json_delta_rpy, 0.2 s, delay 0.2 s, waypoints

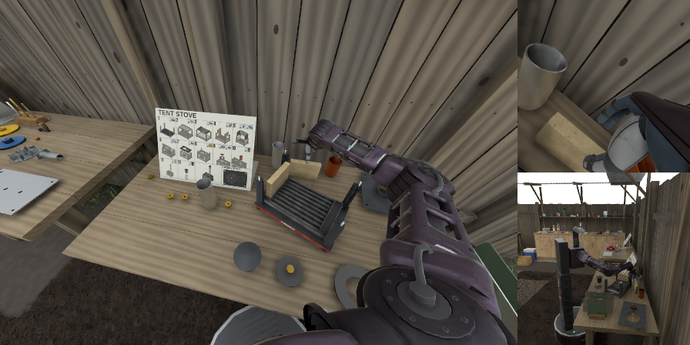R 558 -422 839, 0 0 -100, 82 -57 0, 44, tips 12 11 104, 20 68 106, 5 68 105, -8 34 56, -18 33 49. Base. Head -22 46. Camera 126 -33 1307, 65 -26 -72, -37 -93 0

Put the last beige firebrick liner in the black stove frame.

{"arm": {"position": {"x": -0.4, "y": -0.5, "z": -43.5}, "rotation": {"roll": 0.0, "pitch": 0.0, "yaw": 0.1}, "thumb": {"thumb_x": 0.1, "thumb_y": 0.3, "thumb_z": 0.0}, "index": {"index_x": 0.0, "index_y": -0.3, "index_z": 0.0}, "middle": {"middle_x": 0.0, "middle_y": -0.5, "middle_z": 0.0}, "ring": {"ring_x": 0.0, "ring_y": -0.1, "ring_z": 0.0}, "little": {"little_x": 0.2, "little_y": 0.0, "little_z": -0.1}}, "base": {"forward": 0.1, "left": -0.3, "turn_left": 0.0}, "head": {"pan": 0.5, "tilt": 0.0}}
